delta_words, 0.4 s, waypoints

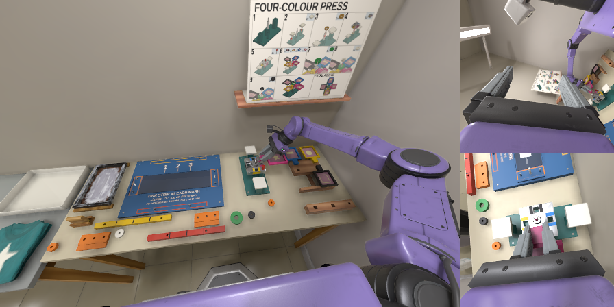R 160 569 478, -57 82 -7, -12 0 99, 23. L -274 105 48, 94 -20 28, 20 98 3, 94. Base. Head -8 49. Camera 1539, 0 75 66, 100 0 0

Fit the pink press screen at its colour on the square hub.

R right 2 down 7 tipaway 0 close 23 L right 0 B500500500
